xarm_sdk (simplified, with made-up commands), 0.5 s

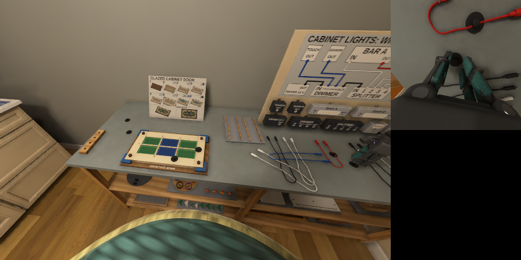R 773 -663 45, 0 0 -100, 95 -32 0, 28. Base. Camera 129 25 619, 69 23 -68, 32 -95 0
arm.set_servo_cartesian([772.8, -663.0, 44.8, -180.0, -0.1, 71.5])
arm.set_gripper_position(209)
base.move(0.0, 0.0, 0.0)

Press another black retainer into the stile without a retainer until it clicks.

arm.set_servo_cartesian([772.1, -662.1, 25.2, -180.0, -0.1, 71.5])
